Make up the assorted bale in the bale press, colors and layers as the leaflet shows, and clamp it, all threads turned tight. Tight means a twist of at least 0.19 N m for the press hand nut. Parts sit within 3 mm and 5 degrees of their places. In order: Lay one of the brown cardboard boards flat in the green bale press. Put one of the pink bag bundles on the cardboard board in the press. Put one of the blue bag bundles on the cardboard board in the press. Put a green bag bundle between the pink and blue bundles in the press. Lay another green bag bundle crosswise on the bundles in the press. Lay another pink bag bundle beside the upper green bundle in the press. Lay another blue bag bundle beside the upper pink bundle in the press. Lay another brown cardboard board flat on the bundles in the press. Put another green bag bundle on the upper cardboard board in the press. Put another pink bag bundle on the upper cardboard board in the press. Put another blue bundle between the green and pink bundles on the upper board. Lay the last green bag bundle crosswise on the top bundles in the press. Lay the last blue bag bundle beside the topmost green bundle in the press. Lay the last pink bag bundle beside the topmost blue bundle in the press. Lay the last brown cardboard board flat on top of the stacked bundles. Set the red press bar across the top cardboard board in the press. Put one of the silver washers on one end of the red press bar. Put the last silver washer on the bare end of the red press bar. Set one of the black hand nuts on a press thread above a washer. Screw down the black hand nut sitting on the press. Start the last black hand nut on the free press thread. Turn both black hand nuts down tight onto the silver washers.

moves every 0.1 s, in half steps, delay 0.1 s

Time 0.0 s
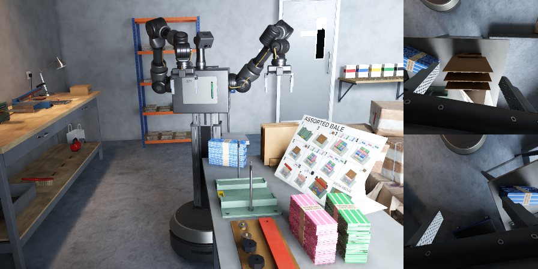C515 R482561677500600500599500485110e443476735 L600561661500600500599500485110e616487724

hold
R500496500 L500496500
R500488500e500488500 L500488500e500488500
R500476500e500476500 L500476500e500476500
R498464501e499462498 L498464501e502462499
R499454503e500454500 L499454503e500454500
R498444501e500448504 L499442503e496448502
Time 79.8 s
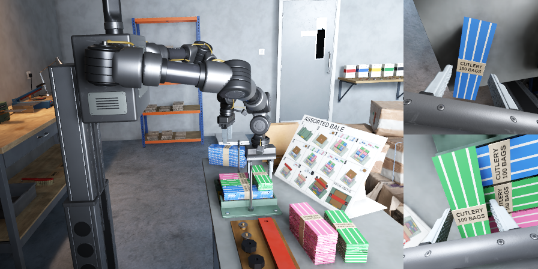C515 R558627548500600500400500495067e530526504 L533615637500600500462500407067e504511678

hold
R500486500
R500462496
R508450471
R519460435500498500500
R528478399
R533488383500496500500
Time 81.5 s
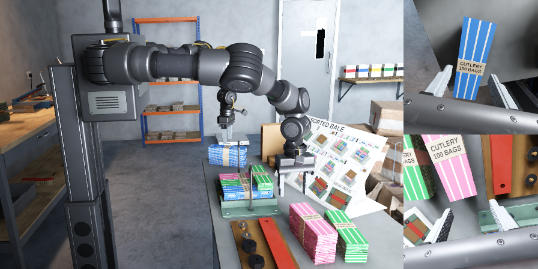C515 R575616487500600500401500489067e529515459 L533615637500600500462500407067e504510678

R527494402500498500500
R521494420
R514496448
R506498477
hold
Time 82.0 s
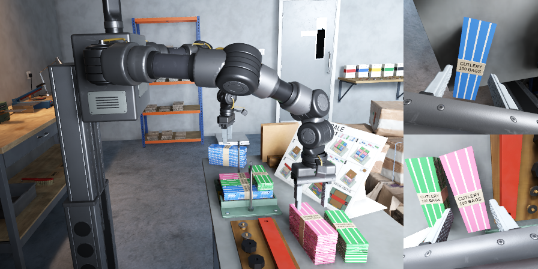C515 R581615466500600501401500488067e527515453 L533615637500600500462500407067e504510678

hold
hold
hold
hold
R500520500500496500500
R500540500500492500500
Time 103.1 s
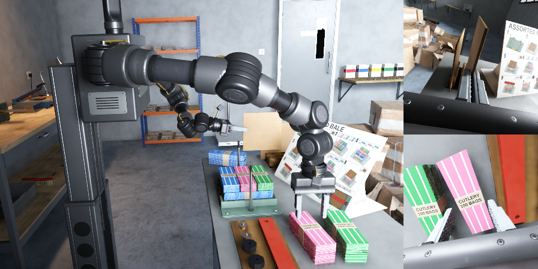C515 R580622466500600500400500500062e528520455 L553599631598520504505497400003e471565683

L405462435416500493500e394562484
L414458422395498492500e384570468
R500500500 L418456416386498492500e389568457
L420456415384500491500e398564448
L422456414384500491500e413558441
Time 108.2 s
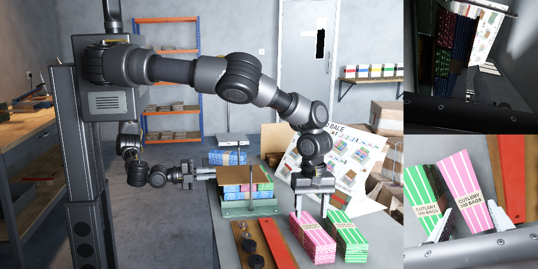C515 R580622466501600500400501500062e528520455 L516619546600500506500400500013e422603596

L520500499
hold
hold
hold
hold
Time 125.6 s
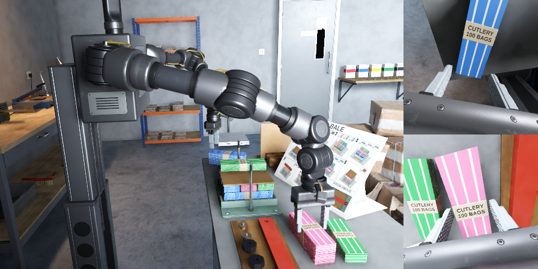C515 R581633465500600500401500485067e527530458 L517622643500600500466500406067e494519688

hold
hold
hold
R499500498500500500480
hold
hold
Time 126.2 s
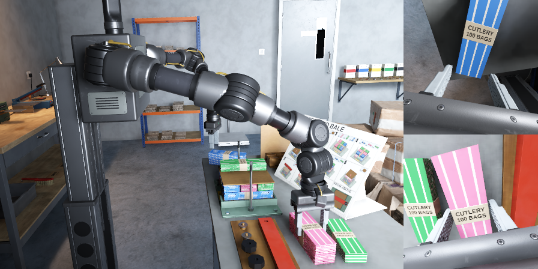C515 R581635465500600500401500485058e527533460 L517622643500600500466500406067e494519688

hold
R500498500
R500496500
R500482500
R499456503500500500495
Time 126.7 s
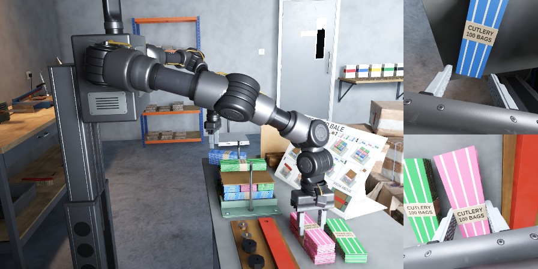C515 R581635465500600500401500485050e527533460 L517622643500600500466500406067e494519688

R494428514500492500500e501432466
R481404534500480500500
R468394552500468500500
R460394564501460502500
R459398570499454503500
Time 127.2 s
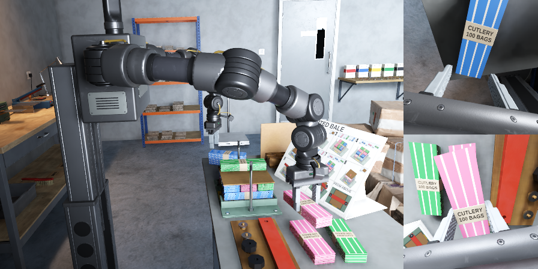C515 R577615472501600500404501471050e527517452 L517622643500600500466500406067e494519688

R459400574499452503500
R458404577500452500500
R455410580501450502500e498428514
R449428590501444502500e503434532
R443454602499436503500
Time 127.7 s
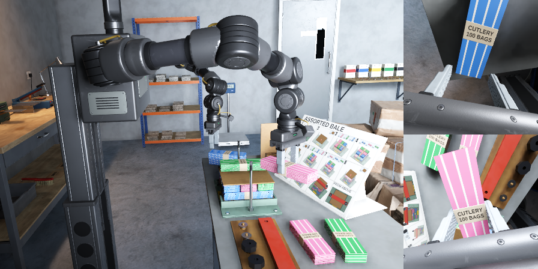C515 R567593490501600500423501436049e526499451 L517622643500600500466500406067e494519688

R438480609500432500500
R438494613500430500500
R437500612501428502500
R435504613501428502500
R442518603501434502500
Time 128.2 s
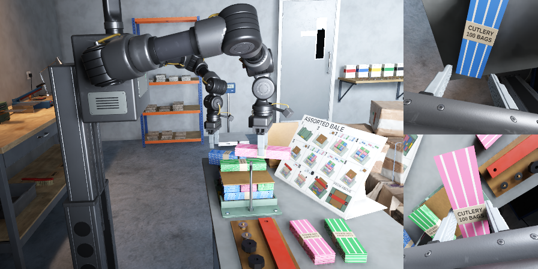C515 R552589516500600500471500404049e529492465 L517622643500600500466500406067e494519688

R451544589500444500500
R466576562500460500500e513544563
R482604531e511568546
R495608507
R501590497
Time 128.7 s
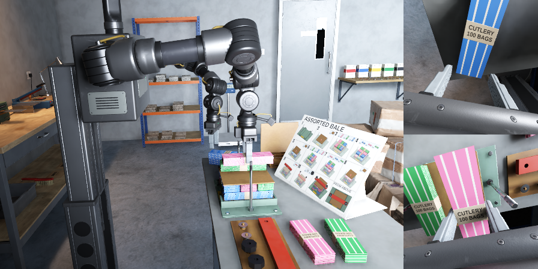C515 R543605532500600499506499400049e532500482 L517623643500600500466500406067e494519688

R501556497502500499500
R497526499
R498506501
hold
hold
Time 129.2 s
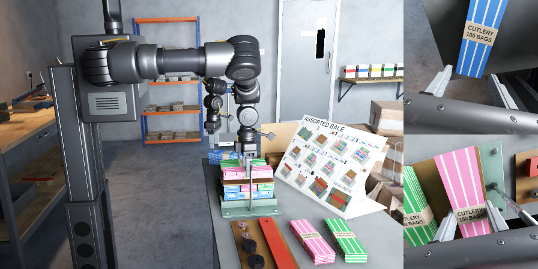C515 R543615532500600500506500400049e533510483 L517622643500600500466500406067e494519688

R499508498 L500516500500504500500
R499516498 L500534500
R500520500 L500548500498504501500
R501514502 L500550500
R500508500 L500546500
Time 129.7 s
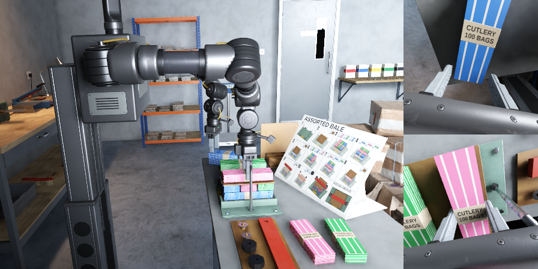C515 R543618532500600500506500400049e533512483 L517629643499600500464500407067e494522687

L498538501
L500522500
hold
hold
hold
R500502500500500500518 L500500500499500498478
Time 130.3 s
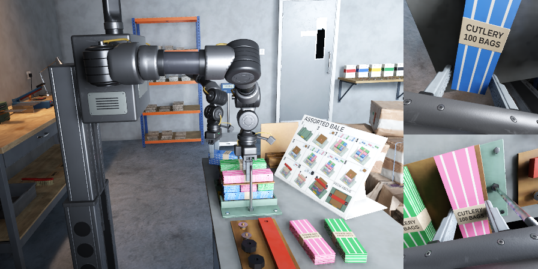C515 R543618532500600500506500400050e533512484 L517635643499600499464499407067e495527685

hold
hold
hold
R500484500 L499498498
R499456498 L499498498
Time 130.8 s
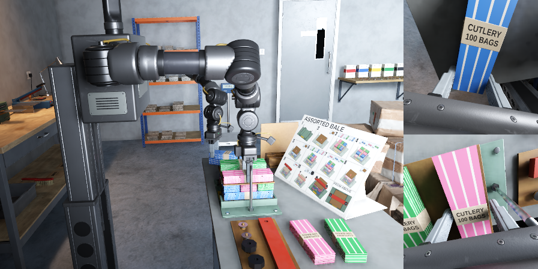C515 R543619532500600500506500400068e533513484 L517635643500600499464499407051e494527686

R502422495500504500500 L499482498500500500492
R506396490500508500500 L499458498
R513390473500520500500e490414462 L499432480500498500500
R525400447500536500500 L500416451500494500500
R538432419500556500500 L499414422500490500500
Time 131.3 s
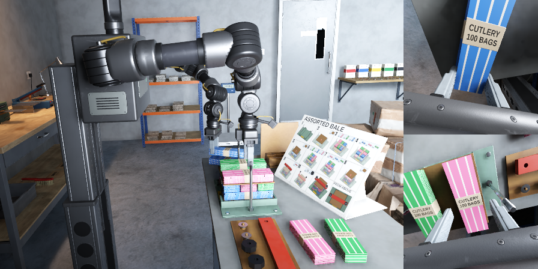C515 R545600530500600500500500400068e532499479 L517629642500600499464499407048e494523687

R551466396500570500500 L500418402503488501500e565454443
R559494386501580502500 L500424393501488502500
R558508384501582502500 L502428392501488502500
R555524390500580500500 L500428393500488500500
R549546400497572499500 L498428396500486500500
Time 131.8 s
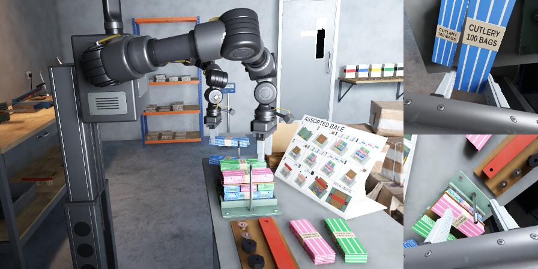C515 R556592507500600501446500416068e528495459 L517610621500600500473500404048e507513674

R544568409497564499500 L498430396500486500500e558434404
R542584414500560500500 L499432395500486500500e550420395
R542592419500558500500 L501438390500488500500e544428387
R542594419500556500500 L499450385500486500500e537452386
R540590422499554498500 L499468380498486501500e531472382
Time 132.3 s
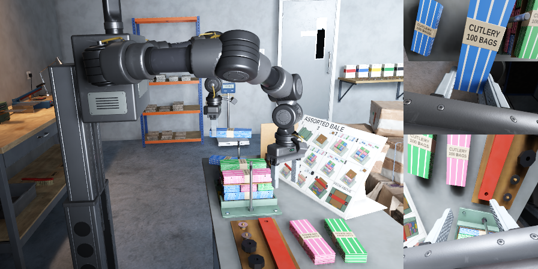C515 R567608485499600500410500457068e526509450 L517593595500600500484500401048e521498649

R539590425499554498500 L499486376497484499500
R533576437499548498500 L499496376497484499500
R527560451499538498500 L499502373499484498500
R519536471499522498500 L500508375500484500500
R508516485499510498500 L498518378500486500500
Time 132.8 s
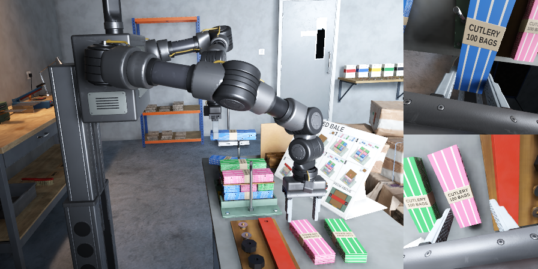C515 R576628468499600500400499497068e526525452 L517589566500600500497500400048e527495620

L498542403499488498500
L497580441
L500596478
R500500504 L502586499e500562487
L502558504e500538491
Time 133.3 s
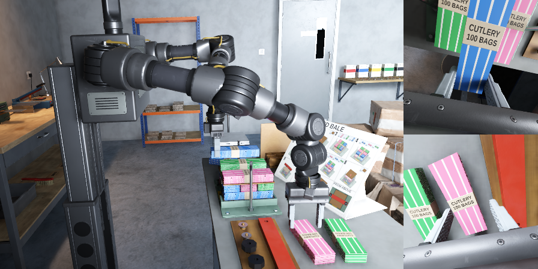C515 R577630466500600500400500502068e526527453 L516602545500600500505500400048e527507599

hold
L498506501
hold
hold
hold
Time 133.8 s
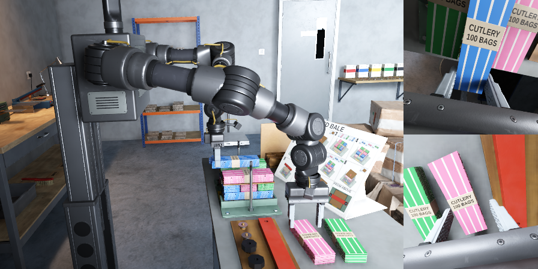C515 R577630466500600500400500501068e526527453 L516610546500600500505500400048e527512598

hold
R501498502
R501498502 L501498502
hold
hold
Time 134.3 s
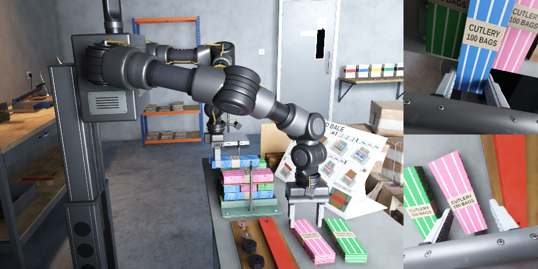C515 R577630466500600500400500501068e526527453 L517610546500600500505500400048e527512599

hold
L500514500500498500500
R500500500 L499530498
L497540499
L497540499
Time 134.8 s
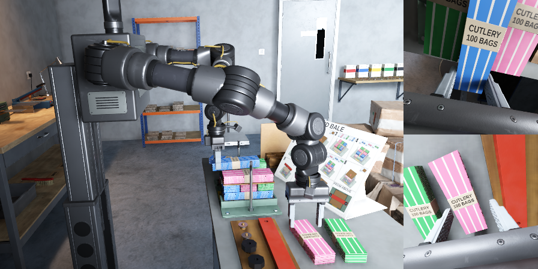C515 R577630466500600500400500501068e526527453 L517613546500600500505500400048e527514598

L500530500
L501520502
L500510500
hold
hold
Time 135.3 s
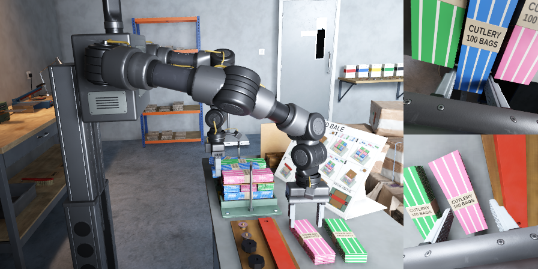C515 R577630466500600500400500501068e526527453 L517619546500600500506500400048e526519598

hold
hold
hold
L500500500500500500516
hold
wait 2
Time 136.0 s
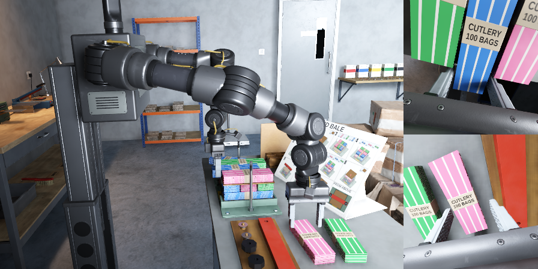C515 R577630466500600500400500501068e526527453 L517619546500600500506500400064e526520598

L489500501
L470498499
L454498498
L452498497
L463500498
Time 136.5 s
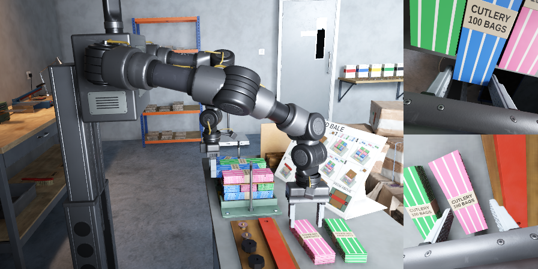C515 R577630466500600500400500501068e526527453 L511619546500600500506500400064e526520597

L482500500
hold
hold
L500500500
hold
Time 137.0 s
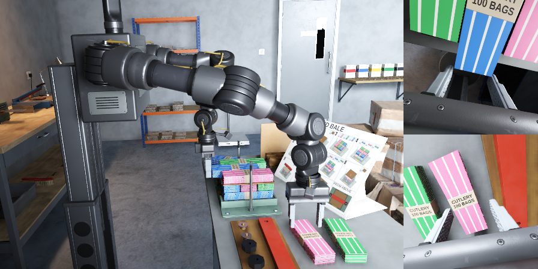C515 R577630466500600500400500501068e526527453 L508619546500600500506500400064e526521596

hold
L497498499
L497500499
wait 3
L500498500500500500462
hold
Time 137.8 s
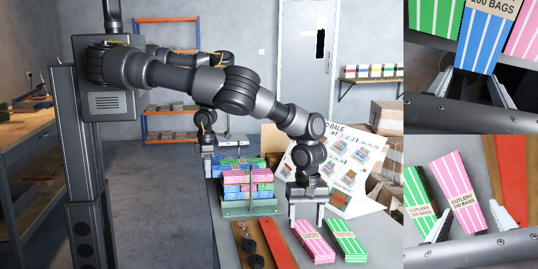C515 R577630466500600500400500501068e526527453 L507619545500600500506500400064e526521595

hold
hold
hold
hold
L502500499
L516500501
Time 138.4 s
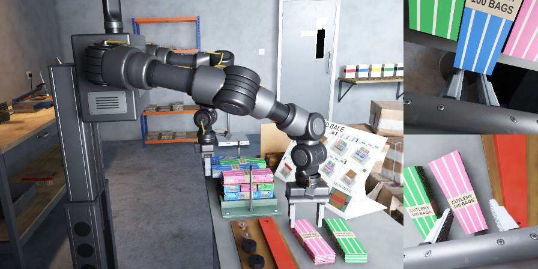C515 R577630466500600500400500501068e526527453 L507619545500600500506500400026e526521595

L532500502
L542500504
L542500504
L535500503
L525500501
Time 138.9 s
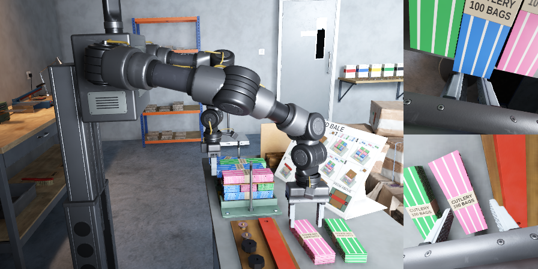C515 R577630466500600500400500501068e526527453 L514619546500600500506500400026e526520597

L512500501
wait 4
L501500502
hold
hold
hold
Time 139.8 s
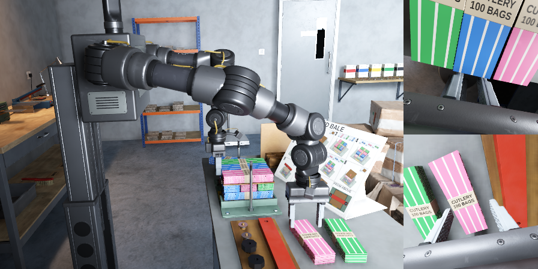C515 R577630466500600500400500501068e526527453 L517619546500600500505500400026e526520598

L494476501499498498540e502480499
L491456504499490498540e504466509
L509456513500460500540e505468520
L535474525501428502532
L557486534500404500500
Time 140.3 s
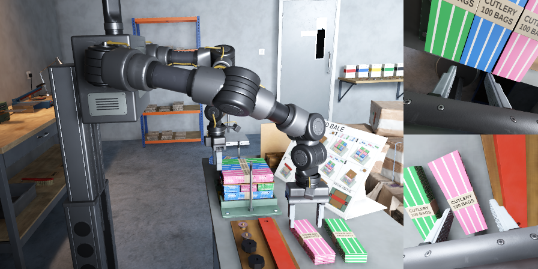C515 R577630466500600500400500501068e526528453 L518612547501600500522500402060e527515600

L565496541500394500500
L570496541500390500500
L569498540500390500500e502506539
L565496537500394500500e502492530
L559496533500402500500e500488527
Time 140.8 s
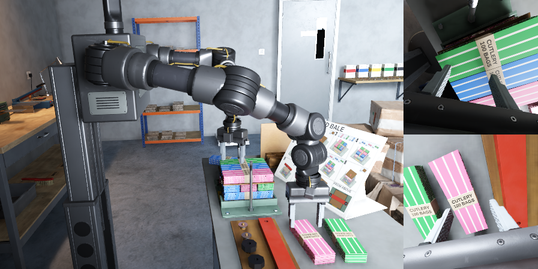C515 R577630466500600500400500501068e526528453 L534611557500600500589500455070e528517610

L546496526500424500500
L532498520500446500500
L517500512499472498500
hold
hold
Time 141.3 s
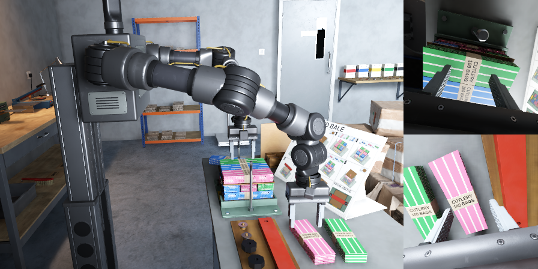C515 R577630466500600500400500501068e526528453 L543611562500600500600500503070e528517615

L497498499500500500500
hold
hold
L500508500
L500516500
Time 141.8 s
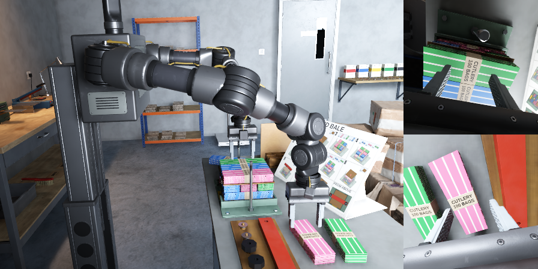C515 R577630466500600500400500501068e526528453 L542610562500600500600500503070e528517615

L500520500
L500518500
L496512502
L496506504500498500500
L494504505500496500500
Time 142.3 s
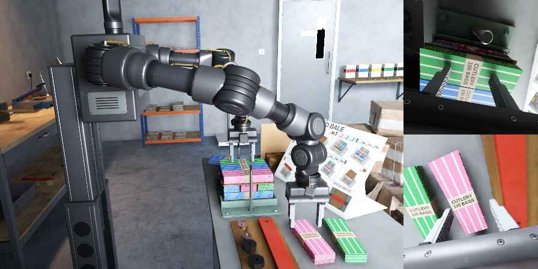C515 R577630466500600500400500501068e526528453 L542614562500600500600500503070e528519615

L495502507500496500500
L494500505
hold
hold
hold
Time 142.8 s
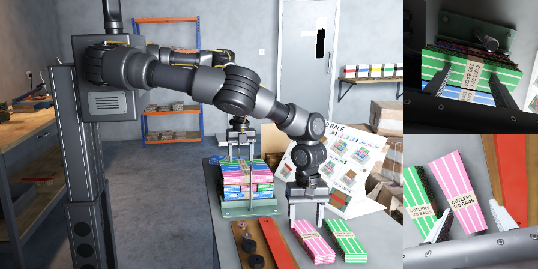C515 R577630466500600500400500501068e526528453 L541614563500600500600500505070e528520616

L499502503
L497502504
hold
L499500503
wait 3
L499480503
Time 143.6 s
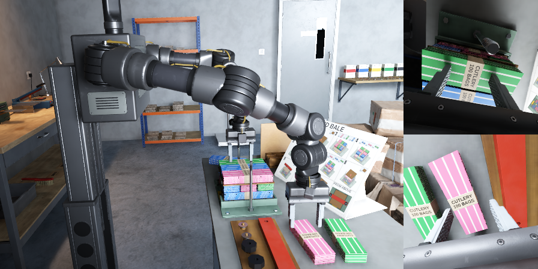C515 R577630466500600500400500501068e526528453 L541614563500600500600500505070e528520617

L497456508502504499500
L494440532500522500500
Re500498500 L487440560500542500500e497430557
L483440582500558500500e491414576
L479436593500566500500e483410582
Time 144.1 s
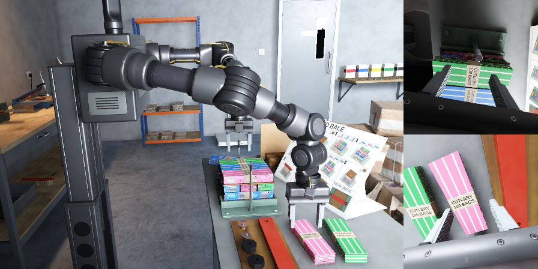C515 R577630466500600500400500501068e526528453 L540603571501600500599500487070e528512623

L476436597501568502500e476428590
L477436594501568502500e469438596
L478436596500570500500e461442597
L478438596500568500500e455444594
L478438596500568500500e448444588
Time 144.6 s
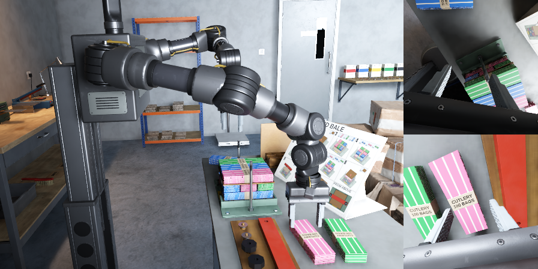C515 R577630466500600500400500501068e526527453 L534588594501600500576499435070e522494645

L478438596501568502500e443448584
L479440588501566502500e442456580
L480446581502560499500
L486458563500546500500
L489472546501532502500
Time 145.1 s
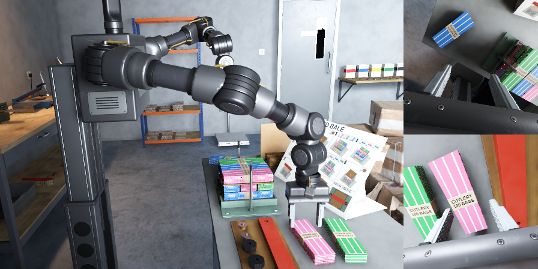C515 R577630466500600500400500501068e526527453 L529574615501600500533499406070e508482665

L495486522501518502500
L499494507
hold
hold
hold
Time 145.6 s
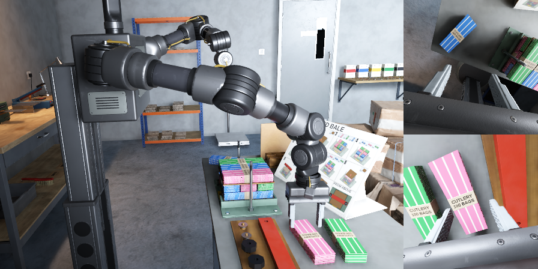C515 R577630466500600500400500501068e526527453 L529571619500600500522500402070e504480671

B504500500
B515500500
B530500500
B543500500
B551500500
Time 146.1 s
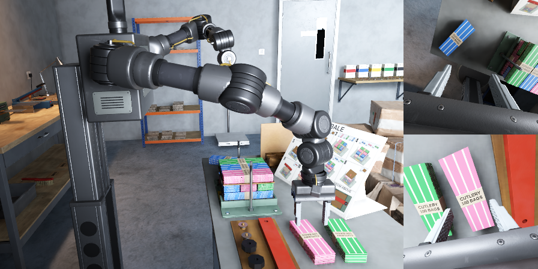C515 R584629467501600500400501501068e532527453 L535570619501600500522500403070e510480671

B550500500
B542500500
B529500500
B514500500
hold
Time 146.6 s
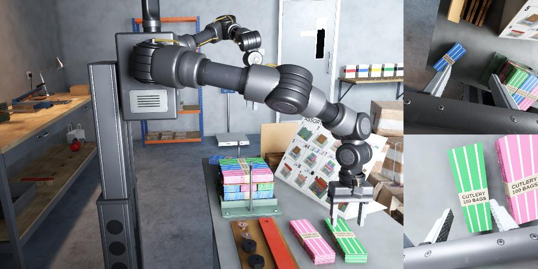C515 R609631468499600499400499501068e555527454 L561572620499600500522500403070e533480671

hold
hold
hold
hold
hold
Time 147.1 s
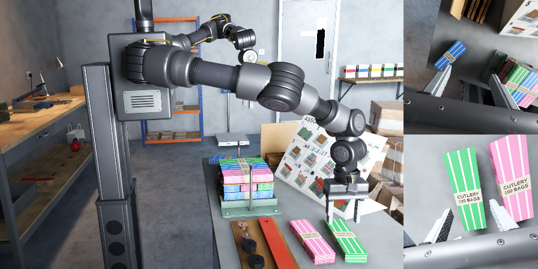C515 R605629467501600500400501502068e555527454 L556570620501600500522500403070e533480672

hold
hold
hold
hold
hold
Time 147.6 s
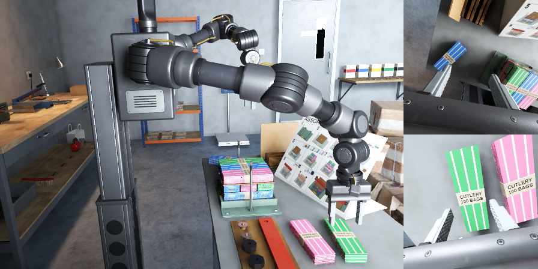C515 R606629467500600500400500501068e556527454 L558571620500600500522500403070e534480671

R501518493500504500500
R495534485500506500500
R490544485500506500500
R491546491
R496544500
